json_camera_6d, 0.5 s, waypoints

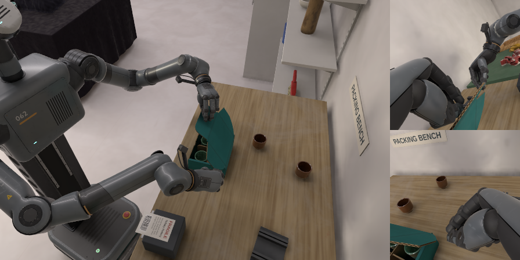R 60 145 921, 11 -2 99, 96 26 -10, 0, tips 16 42 123, 24 53 125, 6 52 124, -13 41 61. L 45 -46 1011, 6 99 15, -33 -12 94, 0, tips 17 -38 122, 24 -49 123, 6 -48 123, -13 -41 60. Base. Camera 941, 0 -69 -72
{"right": {"position": [0.060, 0.145, 0.921], "rotation": [0.254, -0.966, -0.047, 0.961, 0.258, -0.103], "gripper": 0.000, "thumb": [0.016, 0.042, 0.123], "index": [0.024, 0.053, 0.125], "middle": [0.006, 0.052, 0.124], "ring": [-0.013, 0.041, 0.061]}, "left": {"position": [0.045, -0.046, 1.011], "rotation": [-0.942, 0.109, -0.317, -0.329, -0.116, 0.937], "gripper": 0.000, "thumb": [0.017, -0.038, 0.122], "index": [0.024, -0.049, 0.123], "middle": [0.006, -0.048, 0.123], "ring": [-0.013, -0.041, 0.060]}, "base": [0.000, 0.000, 0.000]}

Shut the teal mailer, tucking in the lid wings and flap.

{"right": {"position": [0.060, 0.145, 0.921], "rotation": [0.254, -0.966, -0.047, 0.961, 0.258, -0.104], "gripper": 0.000, "thumb": [0.016, 0.046, 0.122], "index": [0.024, 0.051, 0.124], "middle": [0.006, 0.051, 0.124], "ring": [-0.013, 0.041, 0.062]}, "left": {"position": [0.053, -0.019, 1.034], "rotation": [-0.957, 0.237, -0.168, -0.175, -0.012, 0.984], "gripper": 0.000, "thumb": [0.017, -0.036, 0.123], "index": [0.024, -0.050, 0.124], "middle": [0.006, -0.049, 0.124], "ring": [-0.013, -0.043, 0.058]}, "base": [0.000, 0.000, 0.000]}
